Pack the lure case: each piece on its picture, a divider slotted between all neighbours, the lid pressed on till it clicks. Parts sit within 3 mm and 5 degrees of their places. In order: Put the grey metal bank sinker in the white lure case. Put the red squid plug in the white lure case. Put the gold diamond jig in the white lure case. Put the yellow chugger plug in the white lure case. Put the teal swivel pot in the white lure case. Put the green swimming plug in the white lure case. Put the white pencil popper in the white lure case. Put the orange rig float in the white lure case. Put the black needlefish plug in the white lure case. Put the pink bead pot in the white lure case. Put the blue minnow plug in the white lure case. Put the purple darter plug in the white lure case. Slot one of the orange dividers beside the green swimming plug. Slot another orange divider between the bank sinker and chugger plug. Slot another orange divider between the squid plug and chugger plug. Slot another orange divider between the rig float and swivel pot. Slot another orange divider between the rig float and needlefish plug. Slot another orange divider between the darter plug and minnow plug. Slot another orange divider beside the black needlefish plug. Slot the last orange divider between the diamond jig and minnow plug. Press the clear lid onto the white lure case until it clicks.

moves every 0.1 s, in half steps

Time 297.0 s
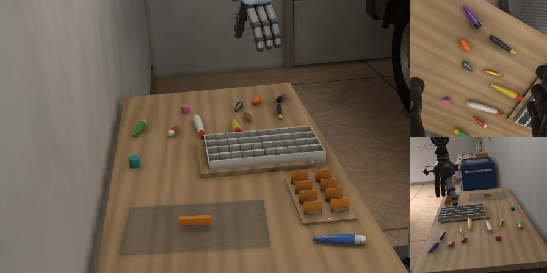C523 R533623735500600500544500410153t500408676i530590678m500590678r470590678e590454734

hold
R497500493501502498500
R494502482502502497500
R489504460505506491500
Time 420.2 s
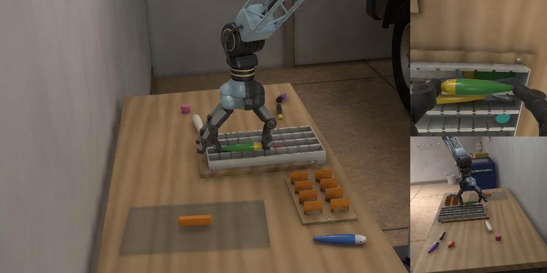C523 R515667628493600500400493494102t500436676i530605671m500561678r470605671e576524560

R497542501e496536500
R500534500
R501526498
R499518502
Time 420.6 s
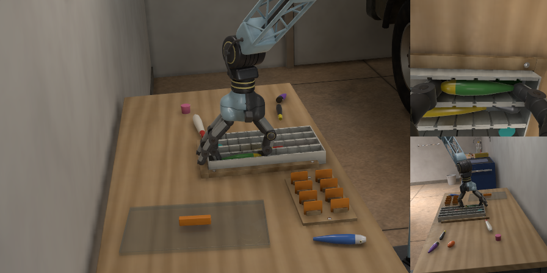C523 R514674628493600499400493495102t500436676i530605671m500561678r470605671e575530561

R499512502
R500504500
hold
hold
hold
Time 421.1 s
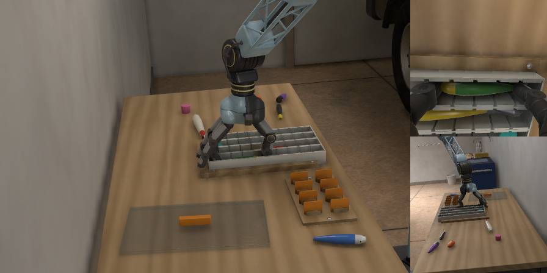C523 R514676629493600499400493494102t500436676i530605671m500561678r470605671e574531561

R500500500t500503500m500495500
R500498500t500501500m500498500
Rt500499500m500501500
hold
R500498500t500499500m500501500
Rt500499500m500501500
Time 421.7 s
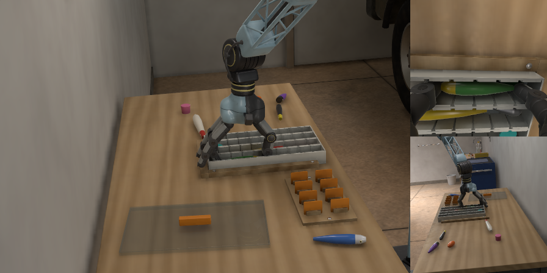C523 R514675629493600499400492495105t500434676i530605671m500563678r470605671e574530561

Rt500497500m500503500
hold
Rt500498500i500505497r500505497
R500494500i500511493r500512492
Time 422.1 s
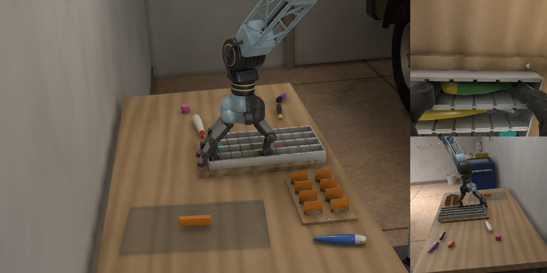C523 R514675629492600499400492495110t500432676i530606670m500565678r470606671e574530561

R500484500i500515490r500515490
R504470500i500513491r500513490
R510452499501500498500i500509493r500508493e518468490
R528446501500502496500t500497500m500503500r500504496e521456489
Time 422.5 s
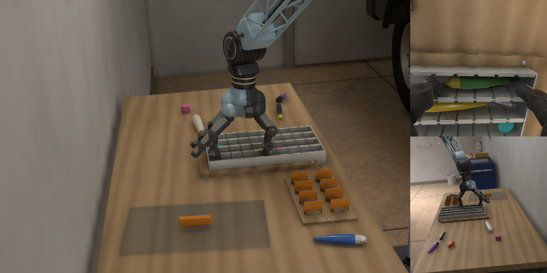C523 R515669629493600499400493495110t500432676i530622659m500565678r470619662e576526560

R557456500501502491500t500494500i500502498m500507500e523454489
R582472501501504487500t500491500m500510500r500505496e527466486
R600486501502504482500t500489500i500501499m500511500r500505496e528478485
R600498501502504482500t500488500m500511500r500505496e521484489
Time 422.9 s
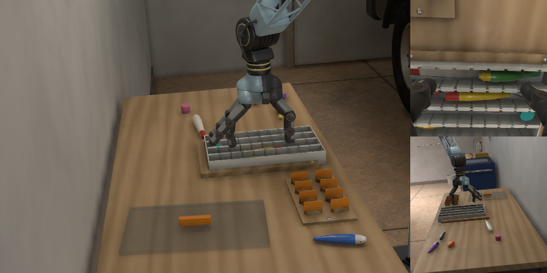C523 R530663629501600500400501497128t500424676i530624657m500575678r470621660e582518557

R582510501501504484500t500487500m500511500e511498493
R555520503500502488500m500511500e507512493
R527520502t500492500m500508500r500502498
R510516499t500494500
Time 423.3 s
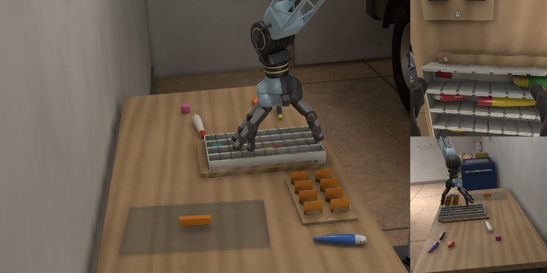C523 R543665629508600500400508498153t500411676i530624657m500589678r470623659e584519556

hold
R500502500
hold
hold
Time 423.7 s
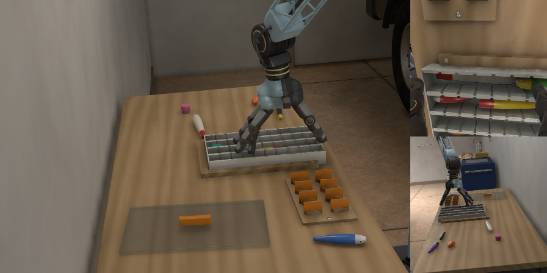C523 R543666629508600500400508498153t500407676i530624657m500590678r470623659e584520556

R499510502
R499518502500502500500
R500518500
R500510500
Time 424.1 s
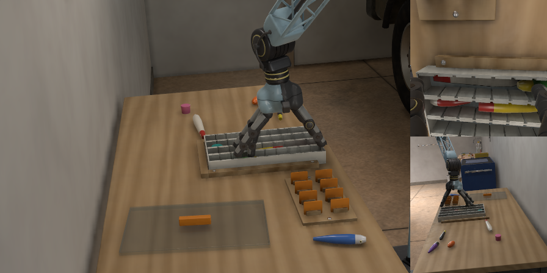C523 R543669629508600500400508499153t500407676i530624657m500591678r470623659e583522556

R500504500
R500502500
hold
hold
R493500503501496498500
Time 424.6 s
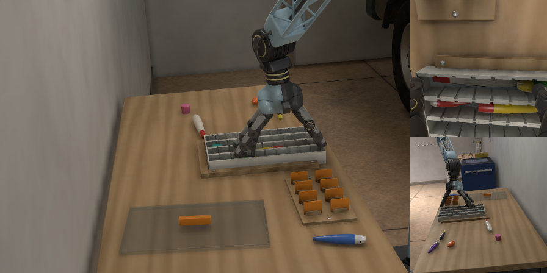C523 R543670629508600500400508499153t500407676i530624657m500591678r470623659e583522556

R487500506501492498500
R483500508499490497500
R483500508498492499500
R481502507500492500500
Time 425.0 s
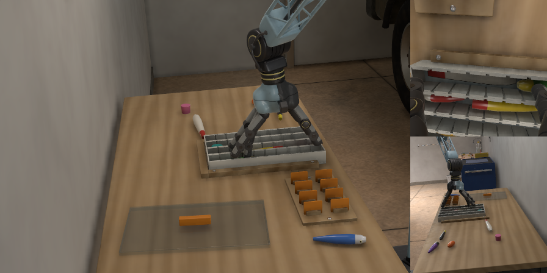C523 R540669630509600500401509493153t500407676i530624657m500591678r470623659e581523557

R482502506500492500500e497514501
R488500504e497510501
Rm500500499
R500496500
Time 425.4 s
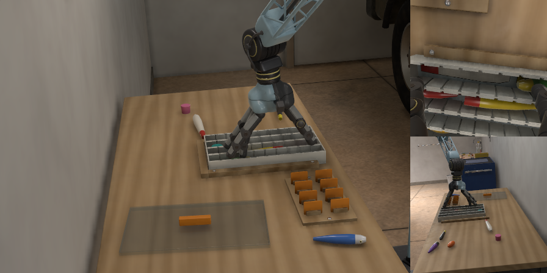C523 R538669631508600501401508490153t500407676i530624657m500590678r470623659e580524557

R502492501
R500482500
R497476501m500500501
R481468505496500500500
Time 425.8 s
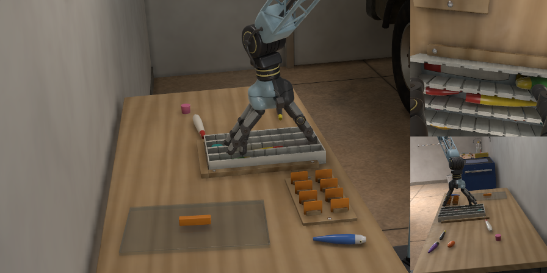C523 R538666631508600501401508490153t500407676i530624657m500591677r470623659e581522557

R460466511489502503500
R429476520479504504500e431482554
R406492522474504505500
R394504527471506506500
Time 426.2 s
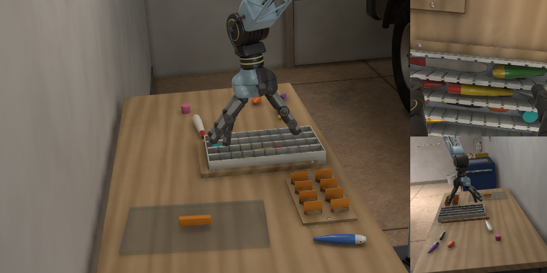C523 R525661634506599488401505491153t500407676i530624657m500590678r470623659e568518567

R395506525471506506500
R419504521475506506500
R447502514483504504500e453508553
R475500506491502504500e478508524
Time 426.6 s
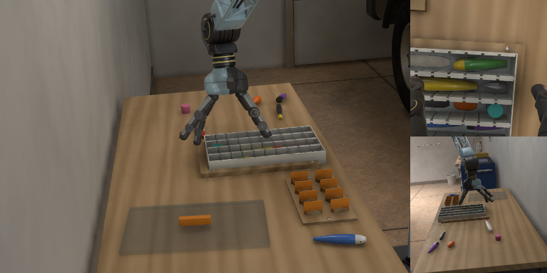C523 R508662638503596472400501494153t500407676i530624657m500590678r470623659e553519583

hold
hold
hold
R514500497503500499500
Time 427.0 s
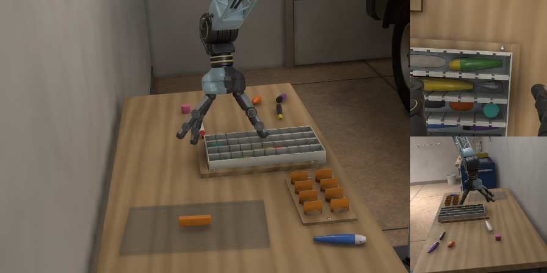C523 R507662638502596471400500494153t500407676i530624657m500590678r470623659e552520584

R531500491508498498500
R562498487518496497500
R588498483525494494500
R605498478529492494500e594498408
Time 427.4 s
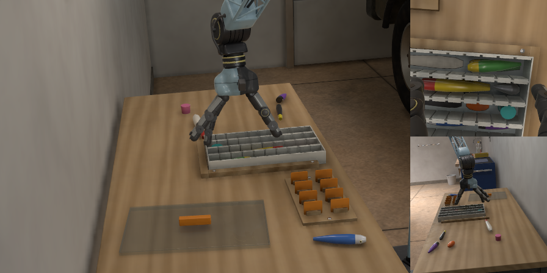C523 R518662636504598481400503492153t500407676i530624657m500590678r470623659e561518575

R607500479530492493500e605506405
R590508483526494495500
R567518487519496495500
R536522494511498497500
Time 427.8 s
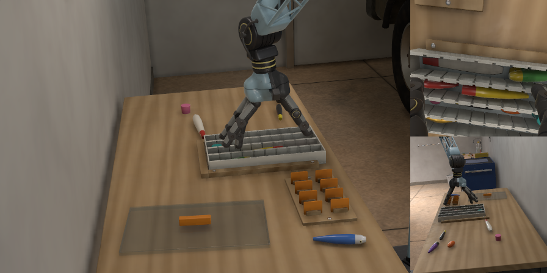C523 R536664633508600499401507489153t500407676i530624657m500590678r470623659e578520559

R514520497
hold
R500504500501500498500
hold
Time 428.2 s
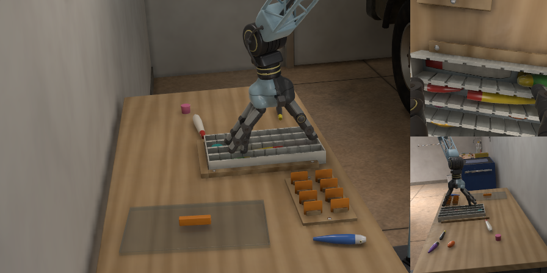C523 R538666632508600501401509489153t500407676i530624657m500590678r470623659e580522558

hold
R500510500
R500518500
R500518500
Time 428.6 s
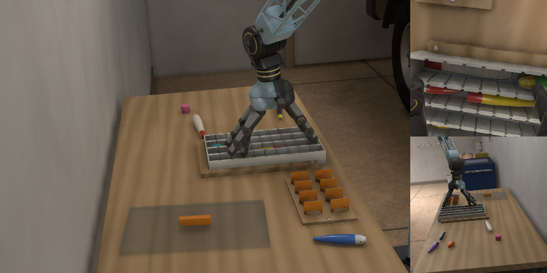C523 R538668632509600501401509489153t500407676i530624657m500590678r470623659e580523558

R500510500
R500504500
hold
hold
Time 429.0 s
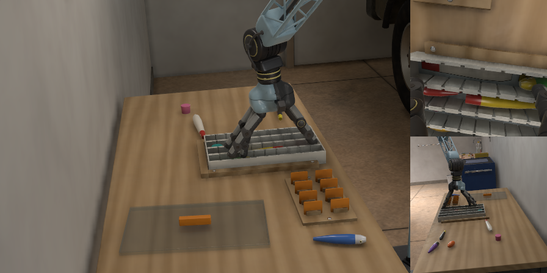C523 R538670632508600501401508489153t500407676i530624657m500591678r470623659e579524558

R499502494501506498500e500502500
R497500489501512498500e504500498
R495500485499516497500e500496500
R494500487498516499500
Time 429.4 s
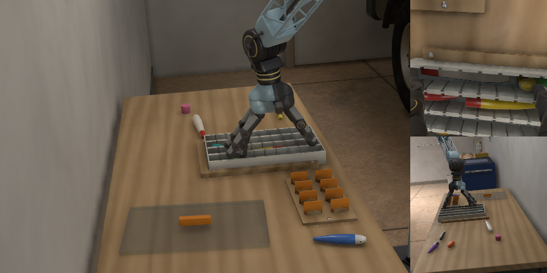C523 R538669630508600501400508496153t500407676i530624657m500591678r470623659e580524558

hold
R499500497m500500499
R501496498501500498500
R496494500
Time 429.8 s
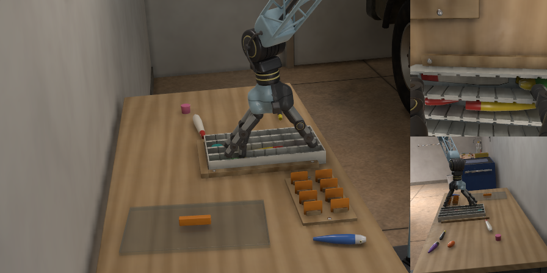C523 R537669629508600500400508500153t500407676i530624657m500590678r470623659e580523558

R471494506500490500500
R450498509500482500500
R460504508500486500500m500500501
R482506503500494500500
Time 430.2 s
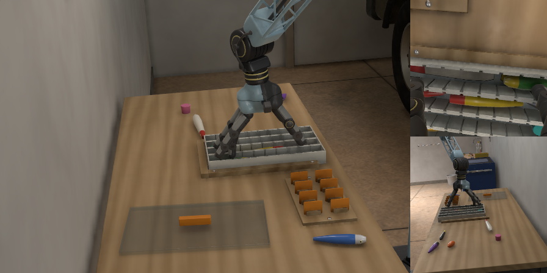C523 R530669630509600501401509492153t500407676i530624657m500591677r470623658e577524560

R500506500
R502506501
hold
hold
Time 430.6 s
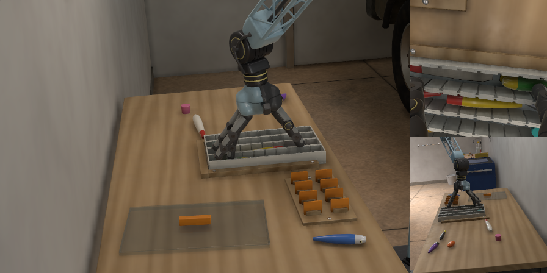C523 R530670630508600501401508491153t500407676i530624657m500591678r470623658e576524560

hold
R502502497501504498500m500499500
R504502493499508497500
R505502491498510499500e505502496
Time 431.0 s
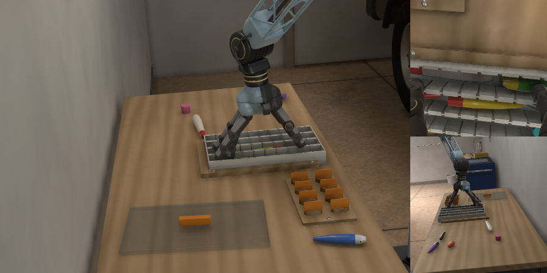C523 R530670630508600501401508494153t500407676i530624657m500592678r470623658e577524560

R504502493500508500500e504502498
Re505500496
R501500498501502498500m500497501
R500498500m500497501
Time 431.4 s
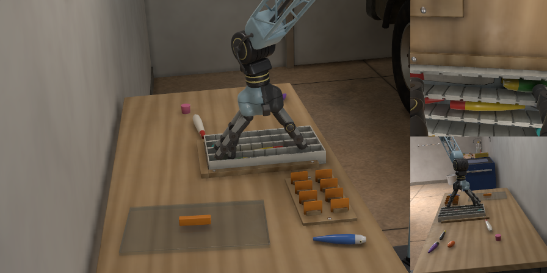C523 R531670629508600501400508497153t500407676i530624657m500592677r470623658e578524559

R500492500
R500480500498500499500m500497501
R494470501m500499501
R472464511490498501500m500501500
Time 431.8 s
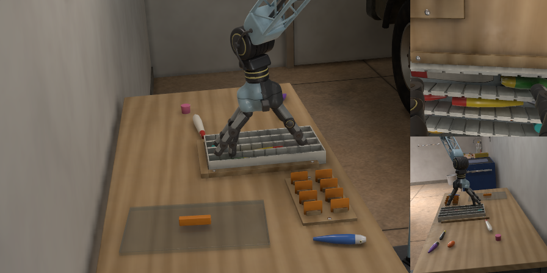C523 R530666629508600500400508498153t500407676i530624657m500589678r470623658e578521560

R449468522481498505500e448482543
R421482536472498507500e436530547
R408496539467498508500e424556559
R415502535470498507500e416540575
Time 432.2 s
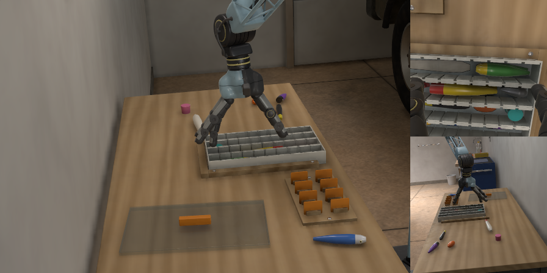C523 R516662634505598483400504495153t500407676i530624657m500590678r470623658e566525569

R431502528474500508500e426512574
R458502519482500506500
hold
R498500499
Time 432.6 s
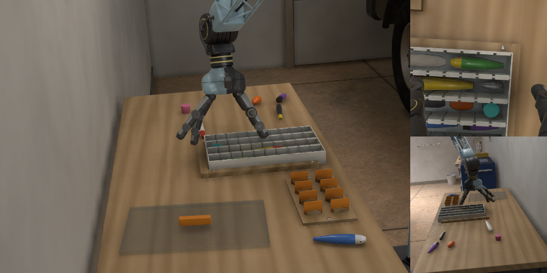C523 R507662638502596471400500494153t500407676i530624657m500590678r470623658e555526580

hold
R499500502t500501500r500502498
R498498503t500504500m500497500
R498496508t500507500m500493500
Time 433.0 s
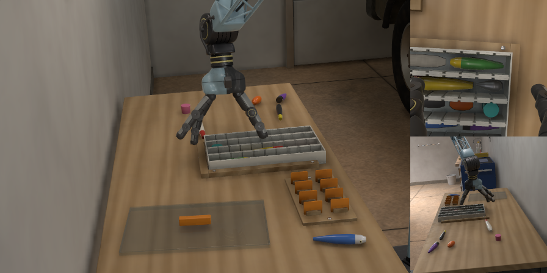C523 R506662638502596471400500494153t500409677i530624657m500589678r470623659e555526580

R493490519503500499500t500509499m500490500r500502498
R488486530504500500500t500510499m500490500
R486486538506498501500t500509499m500490499
R484490544508498502500t500508499m500490499e493510507
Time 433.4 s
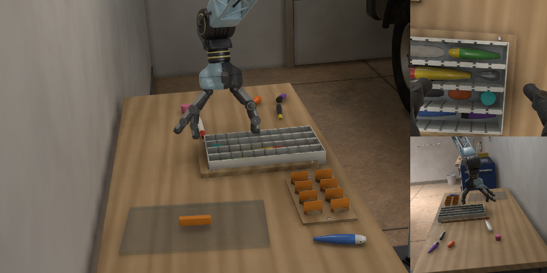C523 R504660643501596474400500493133t500420676i530624657m500576679r470622659e553526582

R482494548509498501500t500507500m500490500
R482498548509498501500t500506500m500490500
R481498550508498502500t500507500m500489500
R482500548508498502500t500507500m500488500
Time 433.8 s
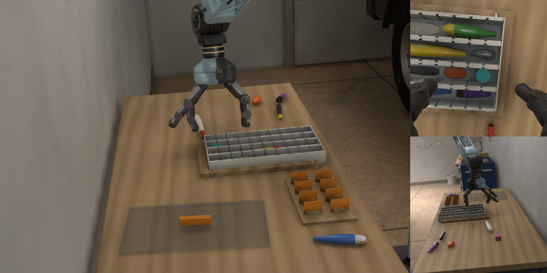C523 R501659654501598479400499492112t500428676i530624657m500563678r470622659e551528585

R483500546509500501500t500508499m500488500
R483500546509500501500t500508499m500488500e491520511
R482500548508498502500t500509500m500489500
R482500548508498502500t500509500m500489500
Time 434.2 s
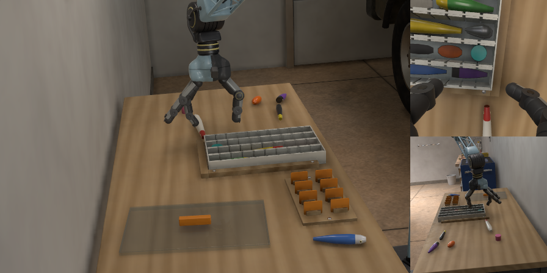C523 R497659663500599485400499491089t500437676i530624657m500549678r470622659e548532588

R482500548510498504500t500509500m500488500
R484500549510498504500t500510500m500488500
R483500546508498502500t500509500m500488500
R482500548508498502500t500510500m500488500e488518516
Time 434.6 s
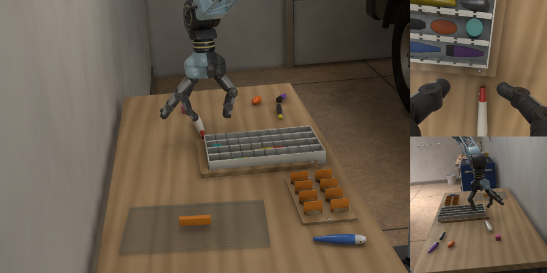C523 R494659673498600491401497489065t500447676i530624657m500535678r470622659e545534592

R482502548509498501500t500511500m500489500e489522514
R482506548509498501500t500512500m500495500e491522515
R484512544508498502500t500512500m500496500e490524520
R484514542507498504500t500512500
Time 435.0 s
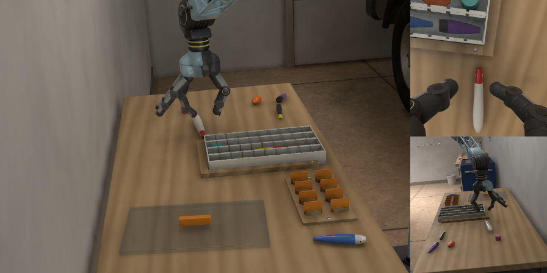C523 R490660683498600496401497488044t500460676i530624657m500526678r470622659e543539596

R491516534505500503500t500512500
R494514522503500502500t500501500m500498500
Rt500505498i500497503m500490497r500501499
R500500504t500502500i500501500m500499500r500503497
